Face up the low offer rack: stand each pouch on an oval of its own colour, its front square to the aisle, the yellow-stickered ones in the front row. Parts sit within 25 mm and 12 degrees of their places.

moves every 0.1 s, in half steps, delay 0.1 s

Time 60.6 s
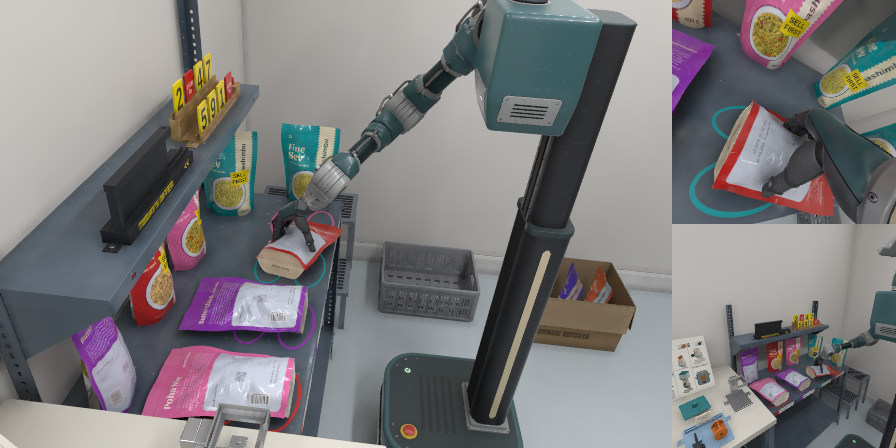C534 R486698523506600495415508553094t515492624i521601625m504601626r488602622l473598606e555627579

R514504511503566499500e504522451
R514504511501568498500e501520452
R514504511502568497500
R516504519502566497500
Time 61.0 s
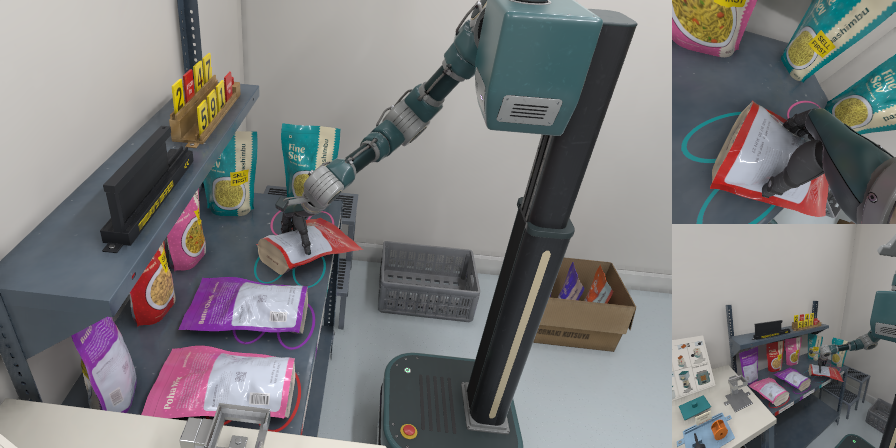C534 R487698526502600493447507585094t515492624i521601625m504601626r488601622l473598606e555631570

R516502531503564499500i500499500
R520502552503560499500m500500499
R519500568501554498500e506500513
R518500581501540498500i500501500r499501500e508492537
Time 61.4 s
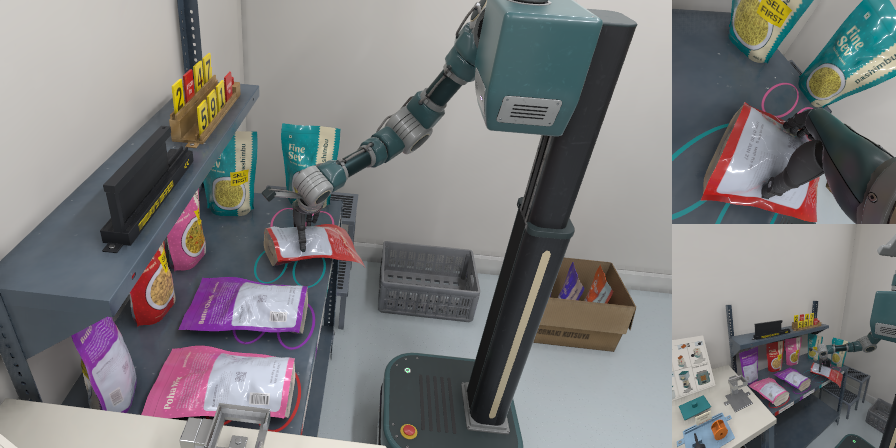C534 R489698533500600493487506599095t515491624i521600625m504601625r488600622l473598606e557634564

R513498586501526498500t500503501e512488550
R512498584r500502500e518490551
R510498579500504500500t500506502m500500501e521488550
R510498565t499506502e518490544
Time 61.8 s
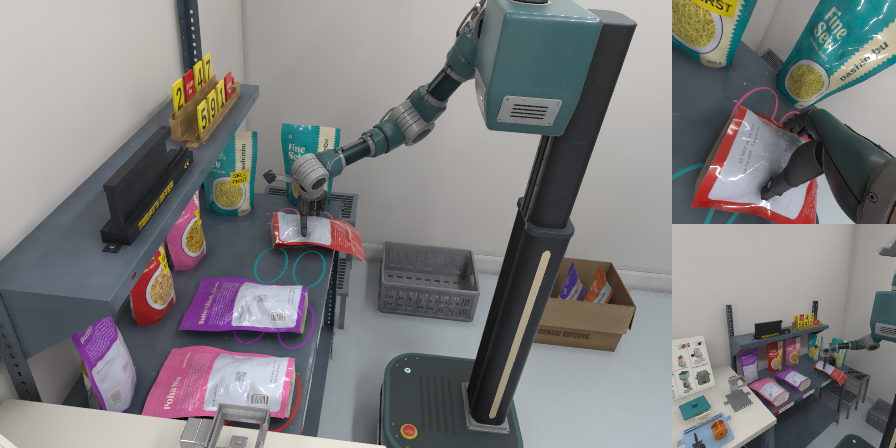C534 R492698550499600493503507600096t516489624i521602625m504601625r487601622l473598606e559632573

R507496549
R504480528t499506501
R501454510
R501434498
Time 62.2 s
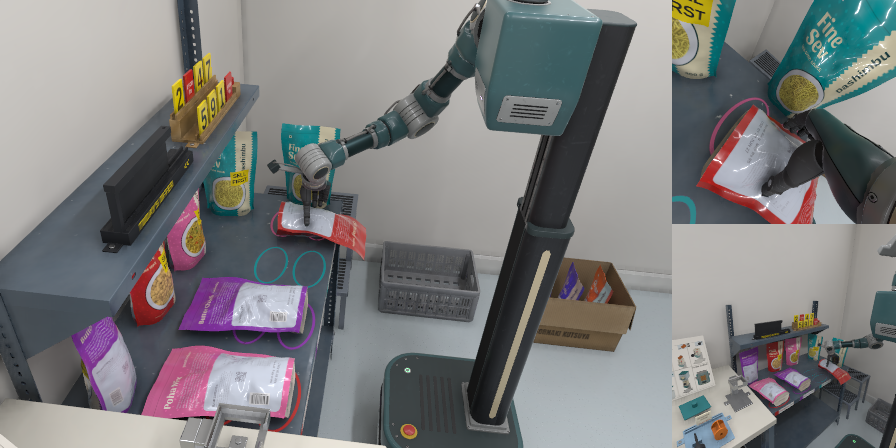C534 R493696559499600493503507600092t515494625i521601625m504601626r487602622l473598606e563630580

R500430496t499501500
R500448496t500497500
hold
R501494498t500497500
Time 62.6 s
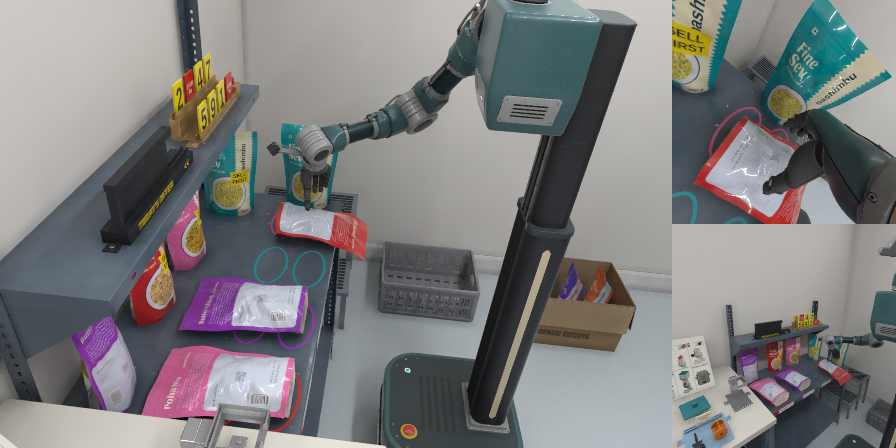C534 R493684559499600493503507600092t515494625i521601625m504601626r487602622l473598605e562629583

hold
hold
hold
hold
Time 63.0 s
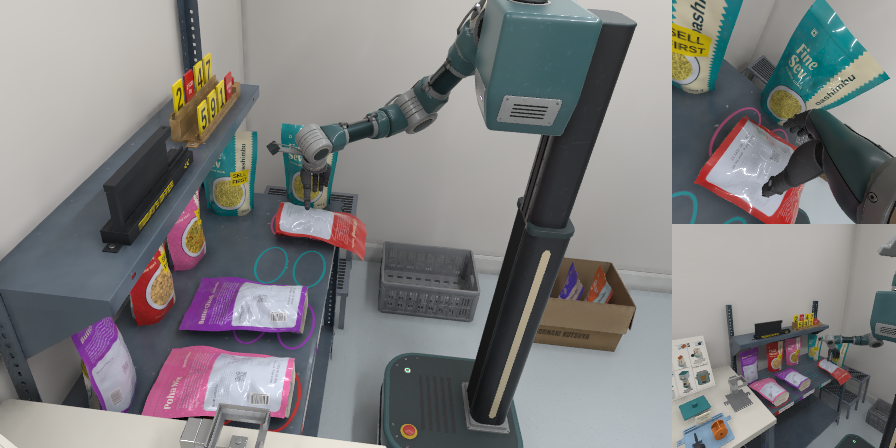C534 R493684559499600493503507600094t515493624i521601625m504601626r487602622l473598605e562628583

hold
hold
hold
B500503500
B500510500
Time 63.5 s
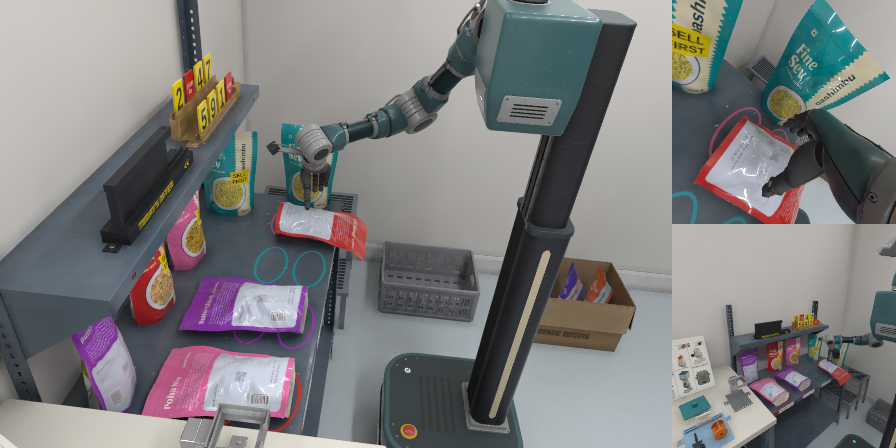C534 R493684559499600493503507600094t515492624i521601625m504601626r487602622l473598605e562628583

B500521500
R501498494 B500532501
B500542501
B500551501
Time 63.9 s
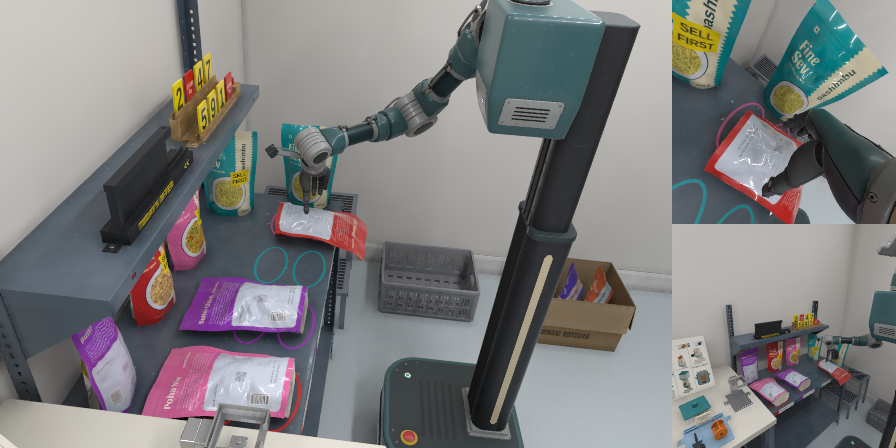C534 R492684552499600493503507600094t515492624i521601625m504601626r487602622l473598605e562629576

B500559500
B500565500
B499569500
B499572501
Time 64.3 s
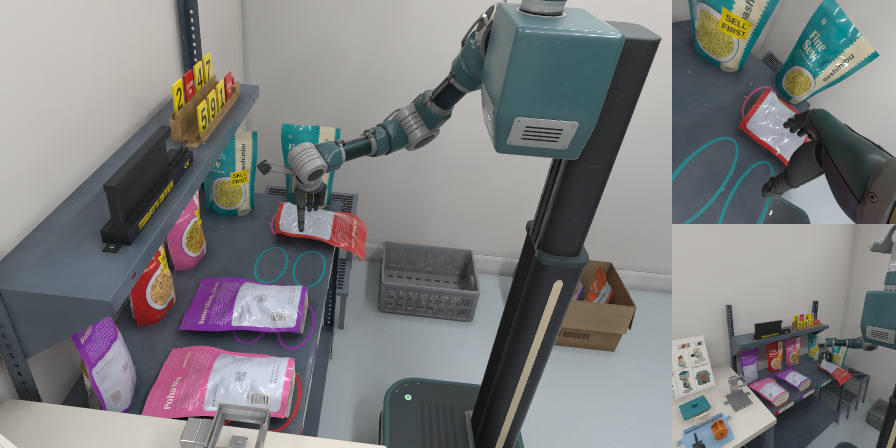C534 R490684529499600493503507600094t515492624i521601625m504601626r487602622l473598605e559629554

B500574501
B500574501
B500572500
B500568500
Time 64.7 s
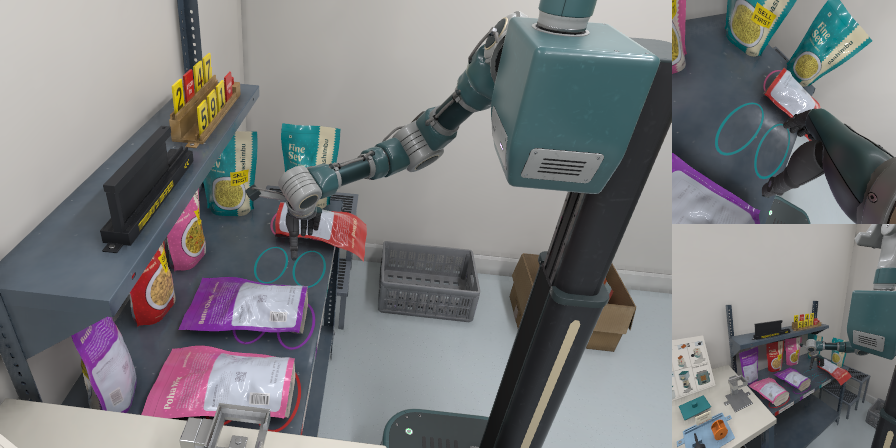C534 R488684500499600493503507600094t515492624i521601625m504601626r487602622l473598605e557628524

B500563500
B500557501
B500549501
B500540500
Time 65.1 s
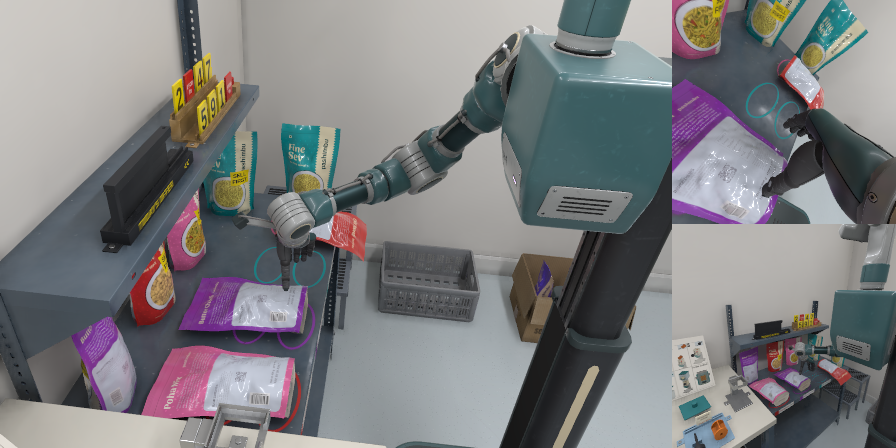C534 R485684474499600493503507600094t515492624i521601625m504601626r487602622l473598605e555628499

B500530500
B500520500
hold
hold
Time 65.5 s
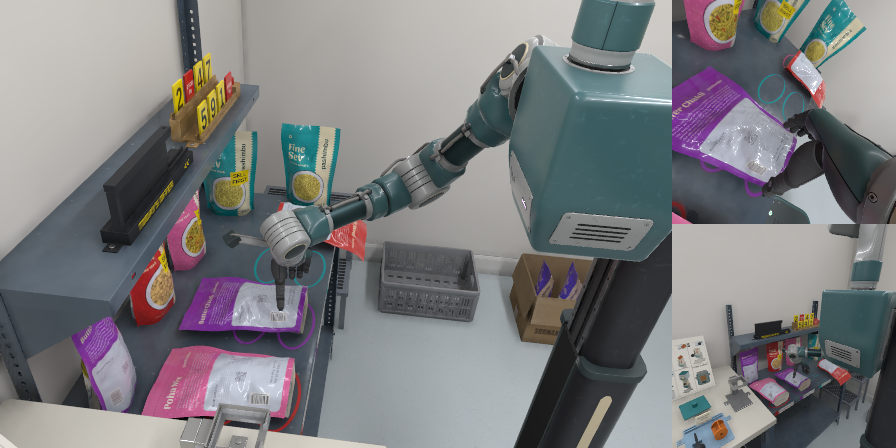C534 R484684460499600493503507600094t515492624i521601625m504601626r487602622l473598605e553628485

hold
hold
hold
hold
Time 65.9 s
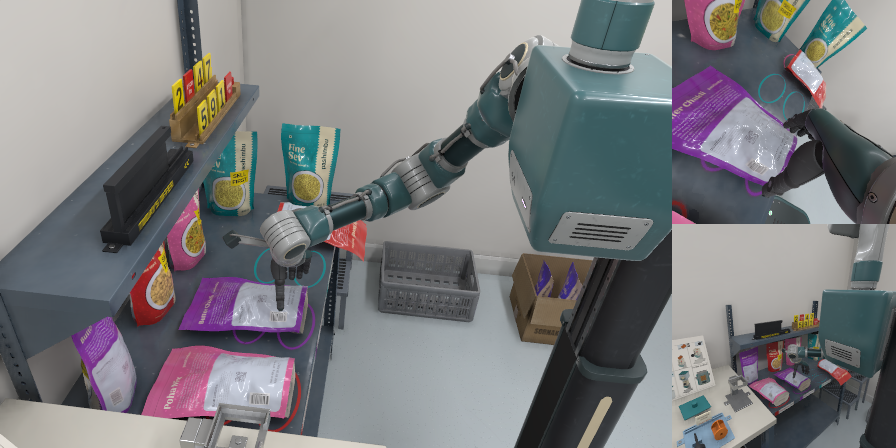C534 R484684461499600493503507600094t515492624i521601625m504601626r487602622l473598605e553628485

hold
hold
hold
R500498500500488500500
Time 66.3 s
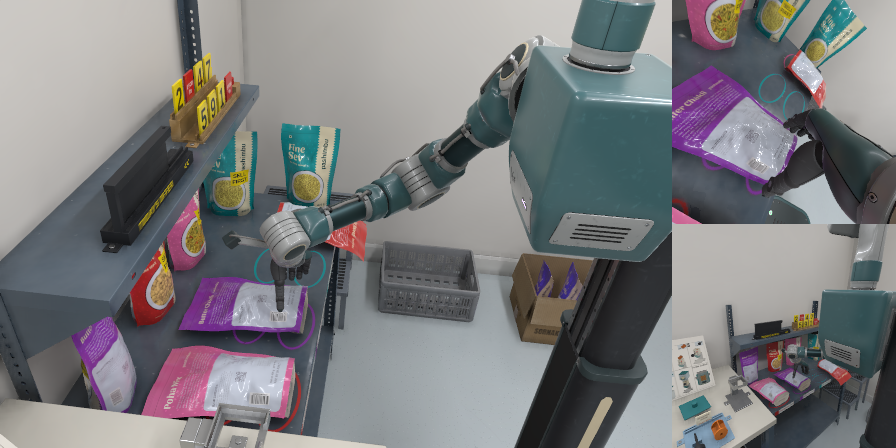C534 R484684460499600493503507600094t515492624i521601625m504601626r487602622l473598605e553628485

R497494501498472499500
R494492501498454499500
R493490503498442499500
R493490503498432499500
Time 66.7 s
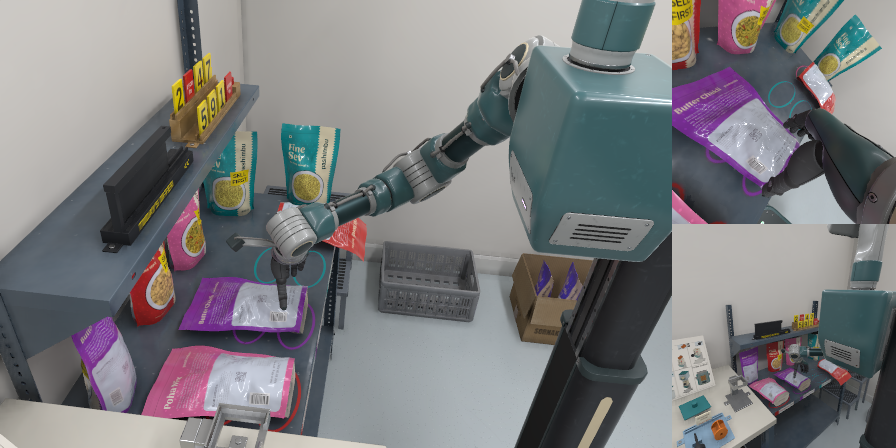C534 R483684461502600492481508598094t515492624i521601625m504601626r487602622l473598605e554627489

R492488502496428500500e516460562
R492488502496428500500e515454561
R491486504497428498500
R492486502497426498500
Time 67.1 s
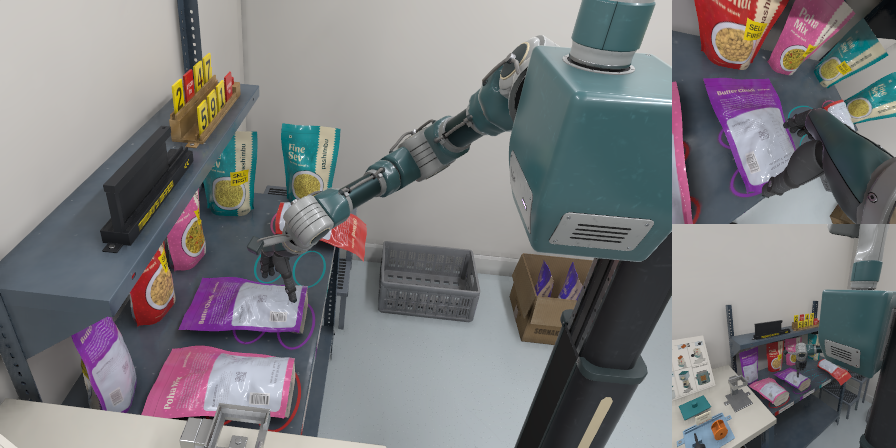C534 R482682462506600493437510577094t515492624i521601625m504601626r487602622l473598605e557619500

R491488504498426499500
R493488503498428499500
R492488502497428498500
R492488502497428498500e500450538
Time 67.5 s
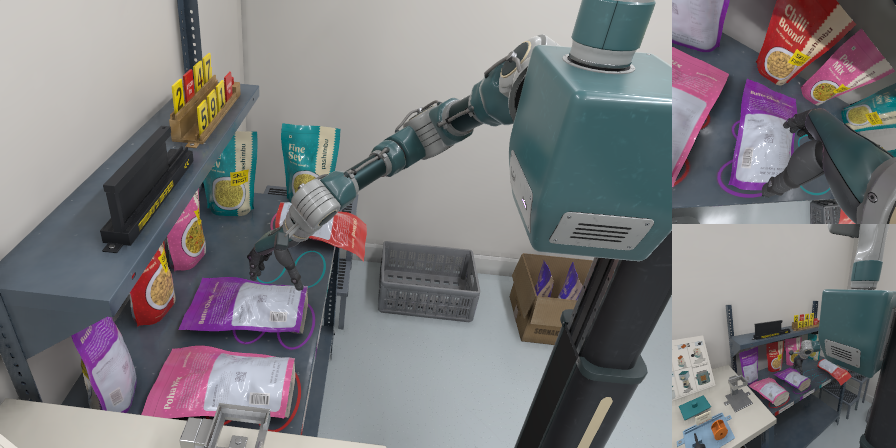C534 R480680462511599497407512536094t515492624i521601625m504601626r487602622l473598605e560611509

R491488504498428499500e495450532
R491486504499428497500
R492488502499426497500
R493488503499426497500
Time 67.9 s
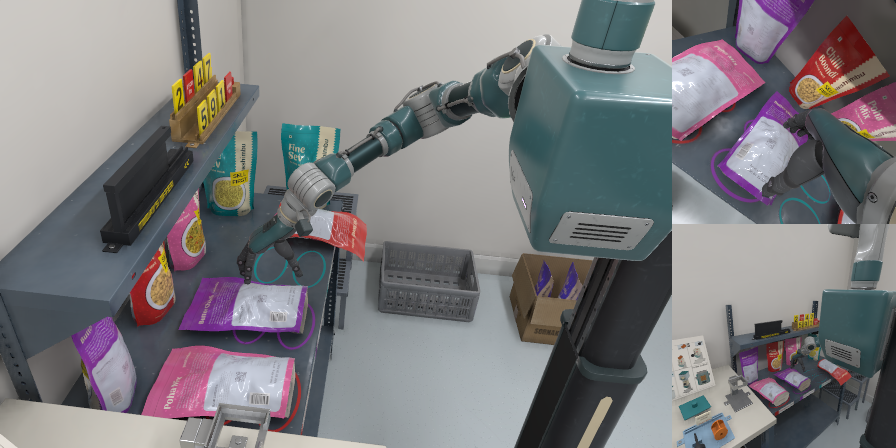C534 R478678463514599502402514486094t515492624i521601625m504601626r487602622l473598605e559602515

R494488501501428498500
R493488503501428498500
R493490500501426498500
R493488500501426498500
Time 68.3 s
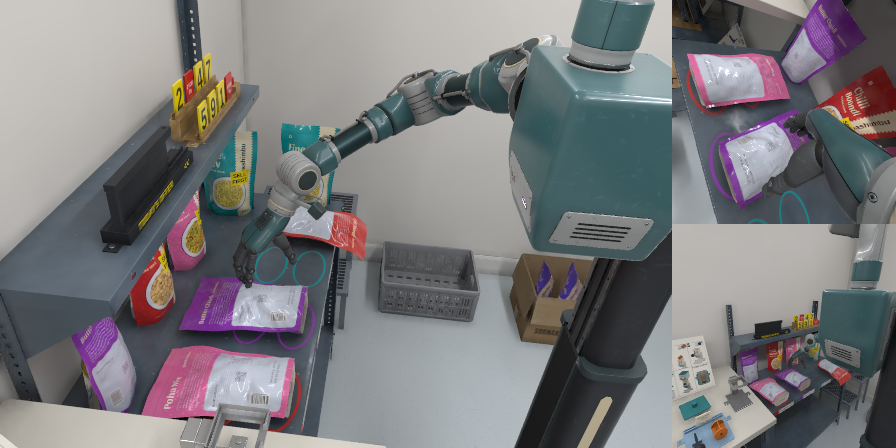C534 R477676465512599510422516440094t515492624i521601625m504601626r487602622l473598605e556595517

R496488500501426498500
R496490502501426498500
R496492500503428499500
R497498501503432499500
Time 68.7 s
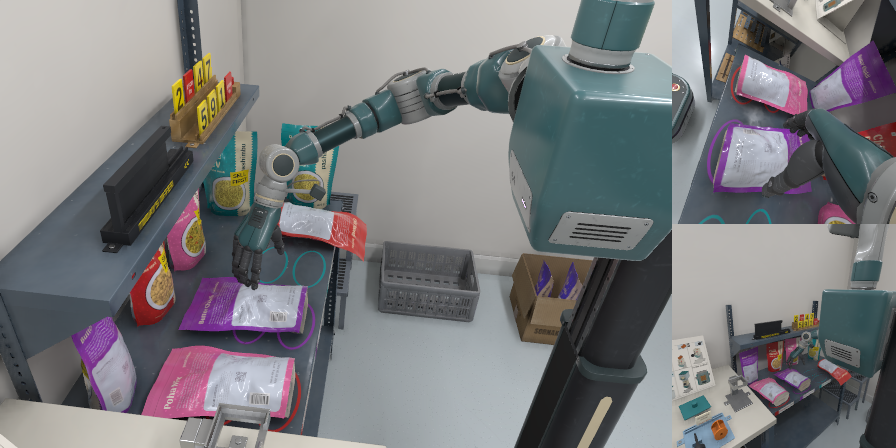C534 R475674466507599516461517409094t515492624i521601625m504601626r487602622l473598605e550594515

R497508501503440499500
R499528502503456499500
R500546500503472499500
R503552499e483520478
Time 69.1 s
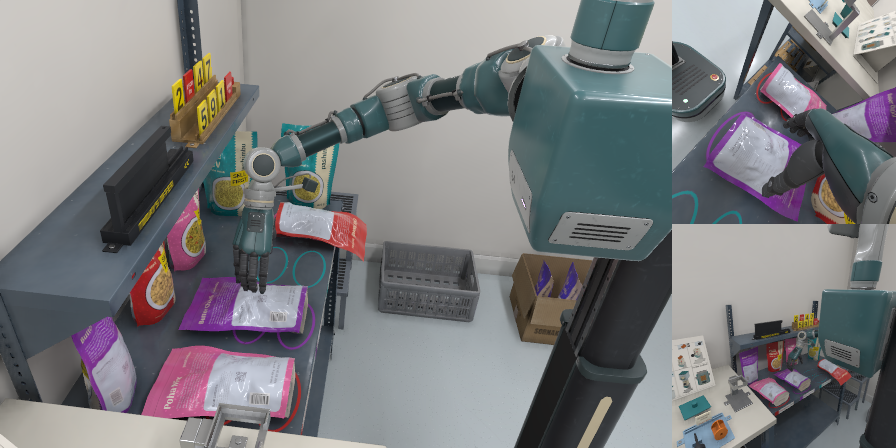C534 R474677466501598519497519402094t515492624i521601625m504601626r487602622l473598605e544596510

R503544499500494500500
R501524498
hold
hold
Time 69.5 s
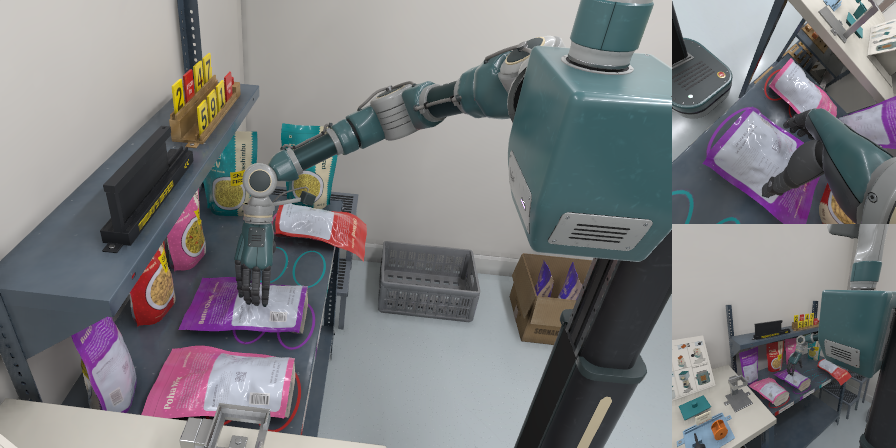C534 R474685466500598519501519402094t515492624i521601625m504601626r487602622l473598605e541600506

R503498499
hold
hold
hold
R500498500
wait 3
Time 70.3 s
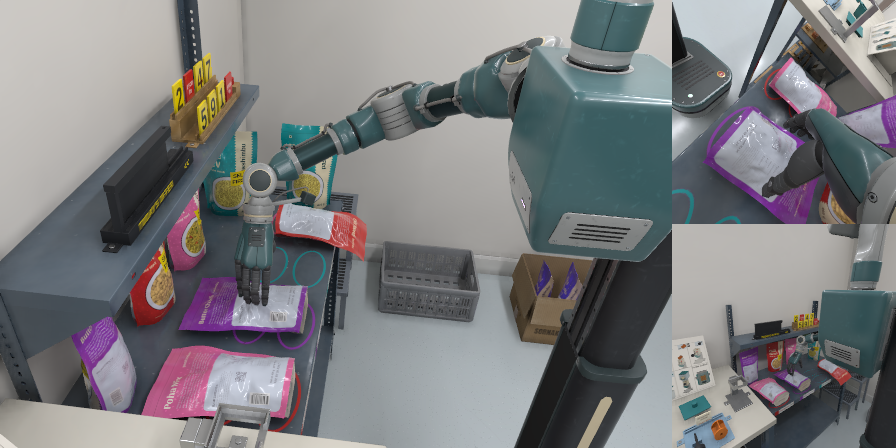C534 R474685467500598519501519402094t515492624i521601625m504601626r487602622l473598605e541600506

R504510498497500501500
R505524496494500501500
R505540496493500500500
R505548496493500500500
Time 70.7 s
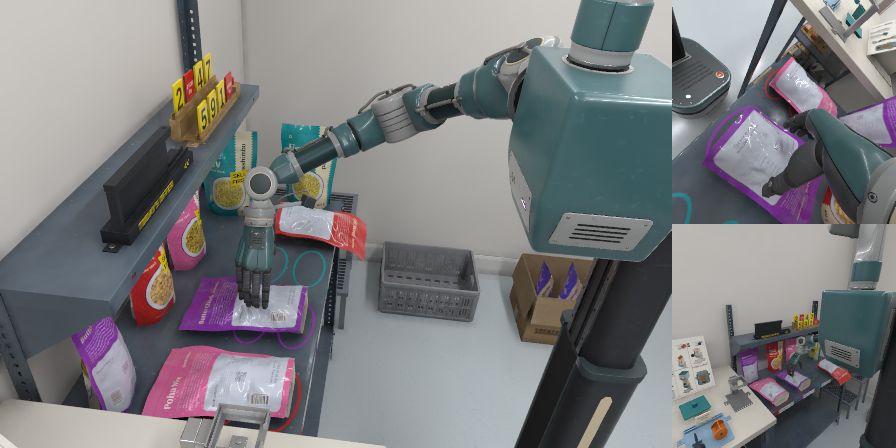C534 R474688466500599516501516401094t515492624i521601625m504601626r487602622l473598605e542601506

R504548498494504501500
R503542502497512501500
R503528507500526500500
R505518508500540500500
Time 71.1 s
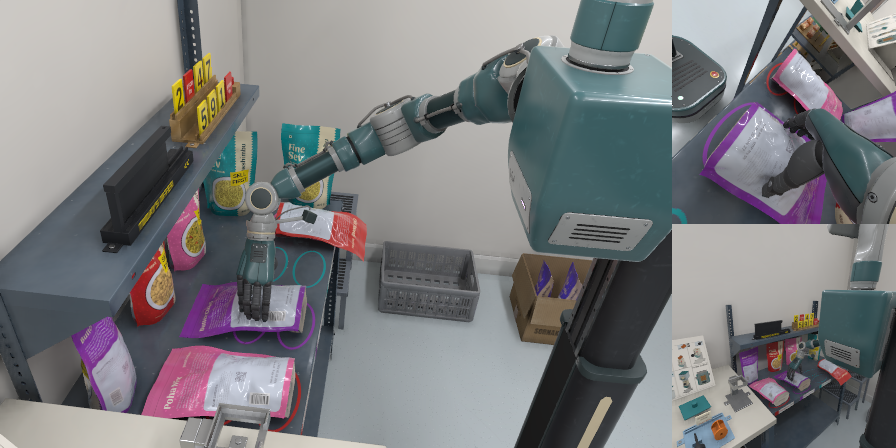C534 R474697466501599513496513401094t515492624i521602625m504601626r487602622l473598605e542607502

R504508512501554503500e529496525
R505504515501562503500i500499500
R503500518502566501500r500499500
R506500518500566500500t501500500i499498500
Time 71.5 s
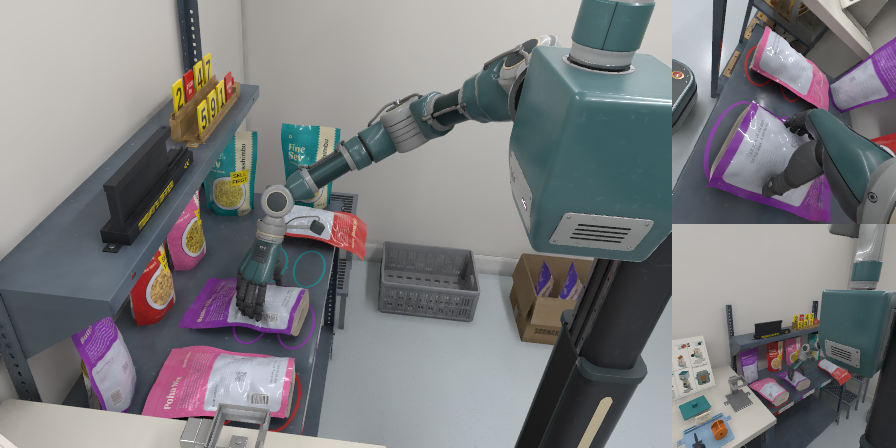C534 R475699468505599511460512409095t514492624i521602625m504602625r487603622l473598605e547606506

R506498518500566500500
R507498519502566501500i499498501
R509500515501568503500r500498500
R513500510499568502500m499499499
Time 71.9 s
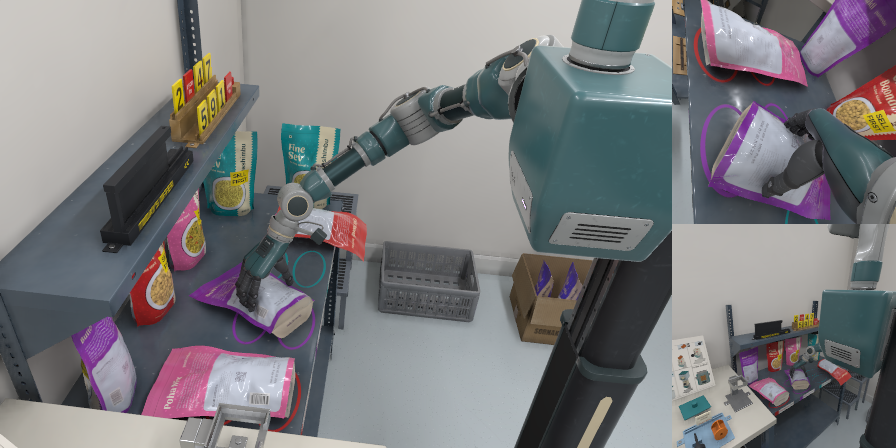C534 R476699472509599508424512437095t515492624i521602625m504602625r488603622l473598605e553603511

R514500508499566502500
R512500507500566500500i500498500
R514502508502568501500
R514502508501568503500m500500501
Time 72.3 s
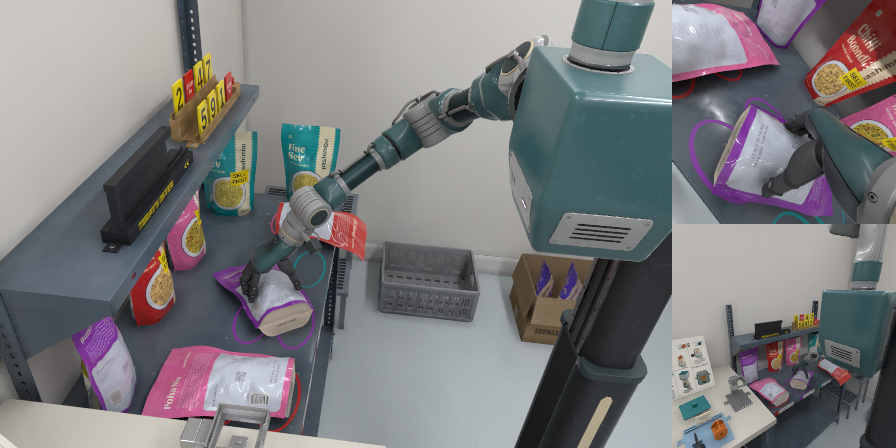C534 R478699474511599502403511477094t515492624i521600626m503601624r488602621l473599605e560606513

R514502508501568503500m501500501
R512502507501568503500
R512502507502568501500
R513502506502568501500e511534471
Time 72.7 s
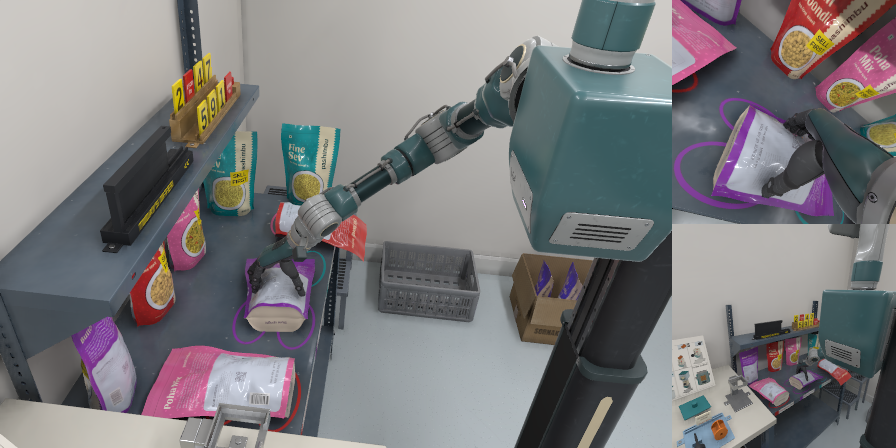C534 R480699476508600498403508523094t515492624i521601625m504601625r488602621l473599605e567613509

R512502507503568499500t500501500i499500500
R514502508503568499500r499498500
R512502507503568499500
R514502508502568501500t500502501
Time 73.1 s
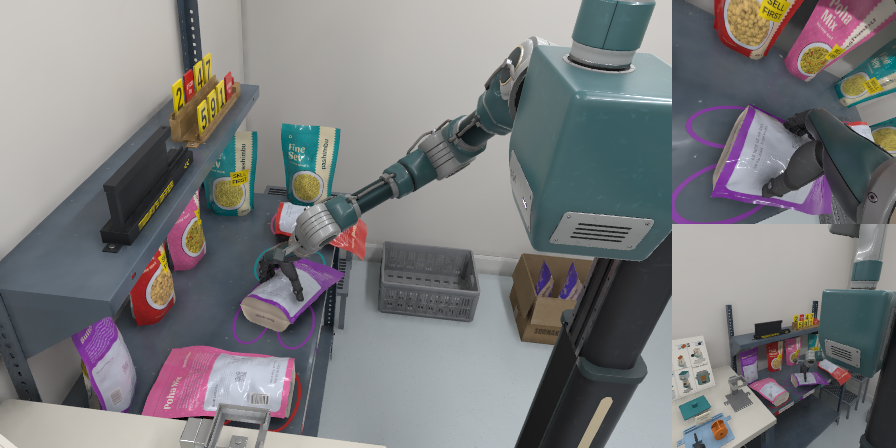C534 R481698478506600495424507564095t515492624i521601625m504601625r488602621l473599605e569620503

R512502507500568500500
R512502512501568498500t501502501i500500501e484526462
R514502520501566498500r500499501e480520467
R513500532503564499500e483516473
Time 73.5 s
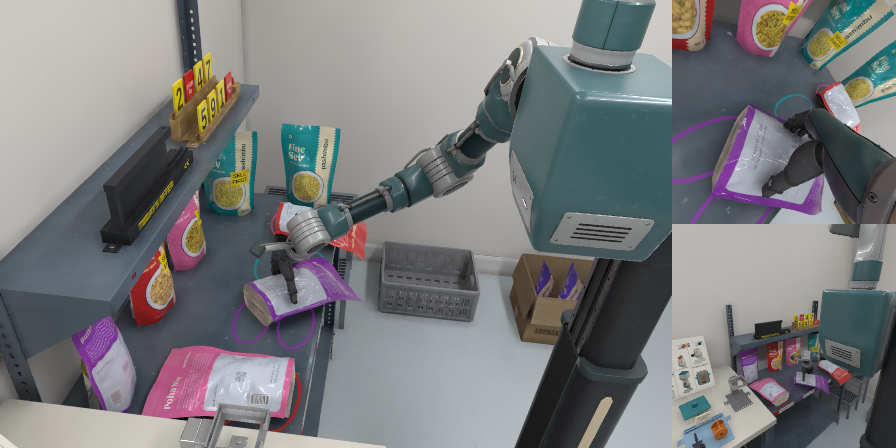C534 R483699480502600493461507592094t515492624i521602625m504601625r487601621l473599605e567626495

R515500552502558501500m499500500e491508485
R516500569500552500500i500499500
R517500583500536500500
R515498587501522498500t499503501i500501500r500501500
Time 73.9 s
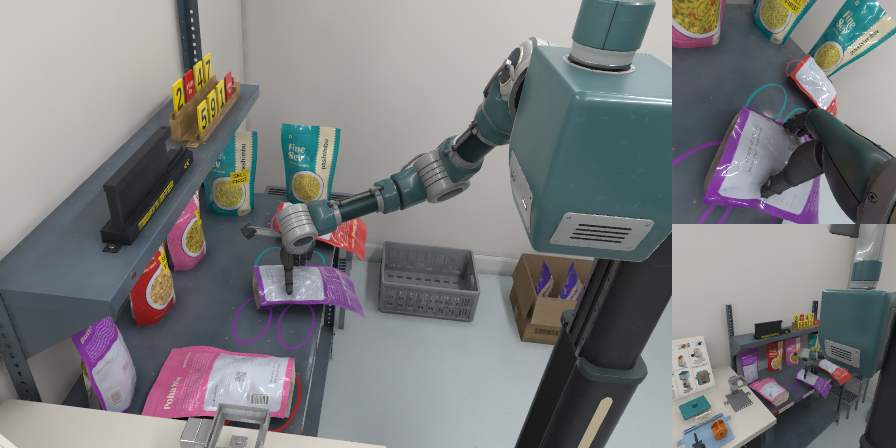C534 R486699491499600492499508600095t516490624i521600626m504601625r487600622l472599605e565628492

R512496584503510499500t498505501
R510496576
R508498559t498506502
R506492544t499506502
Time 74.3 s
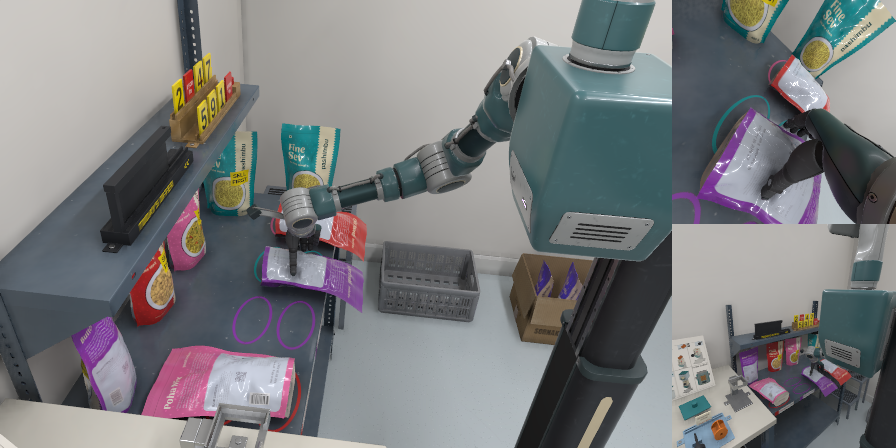C534 R488699508500600493505507600096t515490623i521602626m503601625r487601622l472599605e567625497

R504472521t499506501e505482522
R500446507
R499430497
R500432496t499500500
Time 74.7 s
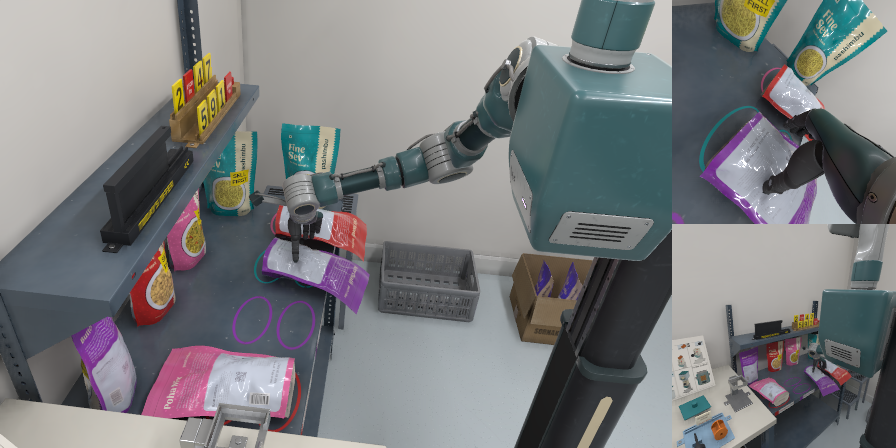C534 R488692512500600494505506600090t515496625i521602626m503601625r487601622l472600605e568622501

R500456496t500497500
R502482497t500496500
hold
hold
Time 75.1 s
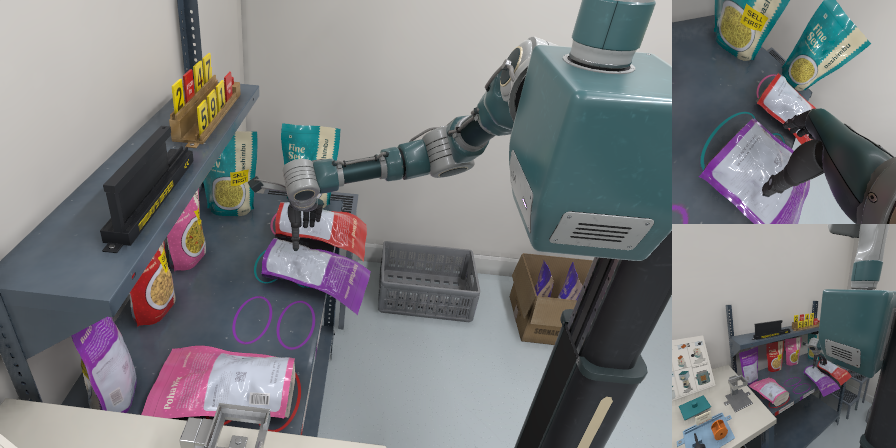C534 R488685512500600494505506600094t515493625i521602626m503601625r487601622l472600605e569620504

hold
hold
hold
hold
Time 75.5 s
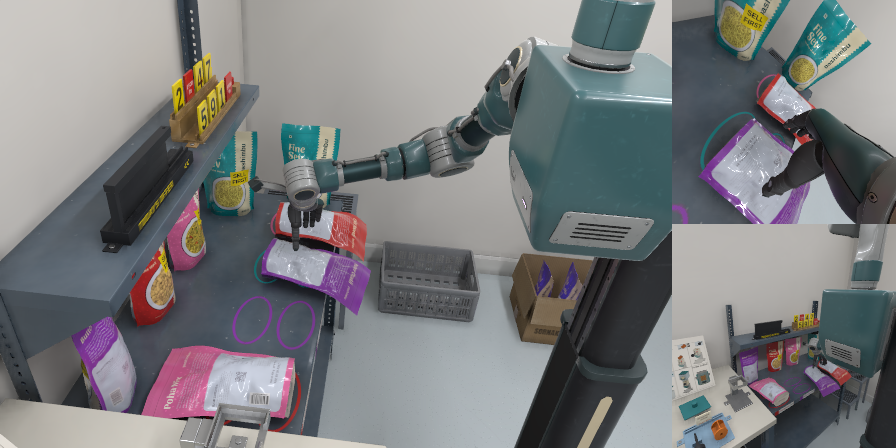C534 R488685512500600494505506600094t515493624i521602626m503601625r487601622l472600605e570620504

hold
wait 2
R498496485500488500500
R494494468498472499500
R492492448497454501500
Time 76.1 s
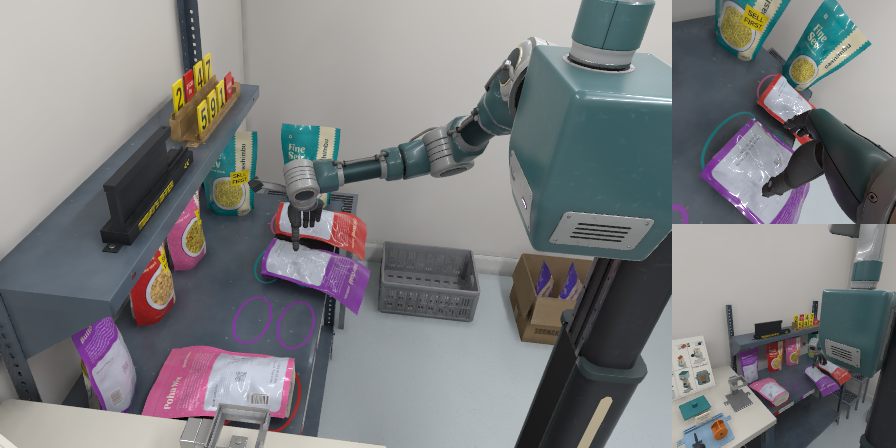C534 R488685511500600493503507600094t515493624i521602626m503601625r487601622l472600605e570620504

R490492435497442501500
R488490424498432499500e511482521
R484490420498428499500
R483490417497426498500
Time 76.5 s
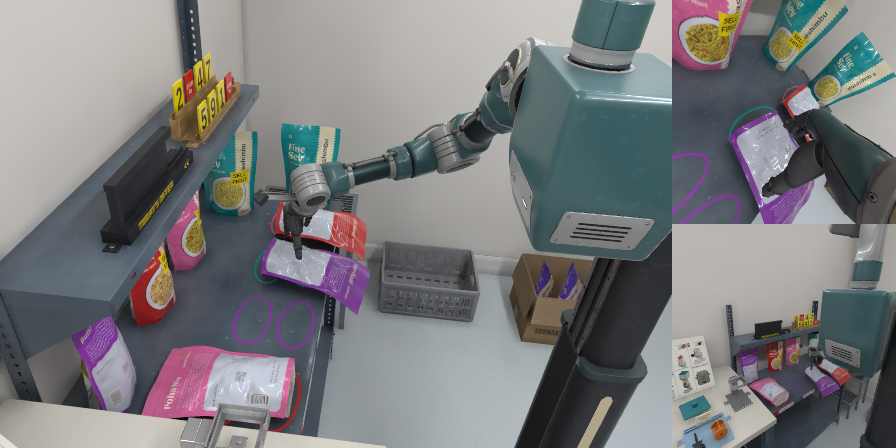C534 R486683500503600493466508594094t515493624i521602626m503601625r487601622l472600605e572618507

R485490418497426498500
R485488418497426498500
R487490417497426498500
R486490416497426498500
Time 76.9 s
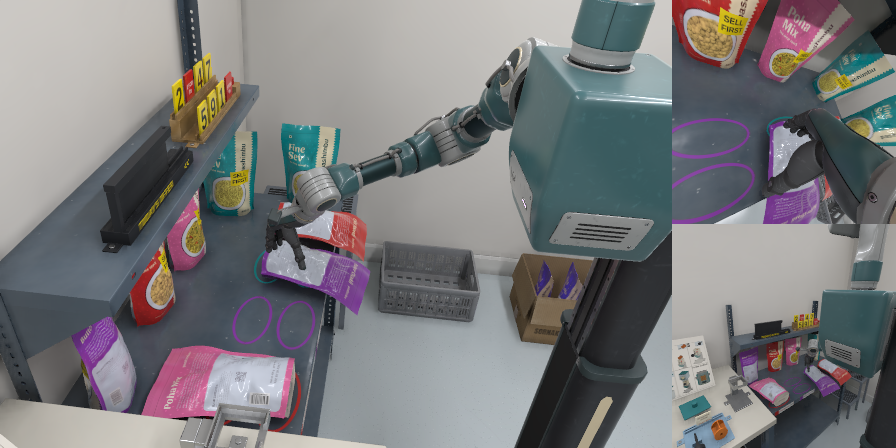C534 R483681483508600494424510564094t515493624i521602626m503601625r487601622l472600605e572615509

R486488416497428498500e476482509
R486488416497428498500
R485488418499426497500
R486490416499426497500
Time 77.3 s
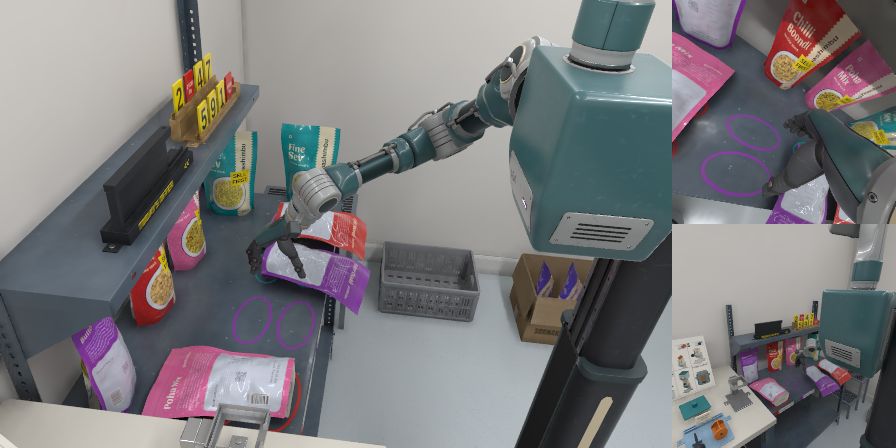C534 R480679469512599497404512525094t515493624i521602626m503601625r487601622l472600605e567612510

R486490416499426497500
R487490417499428497500
R486490416499428497500
R487488414499426497500
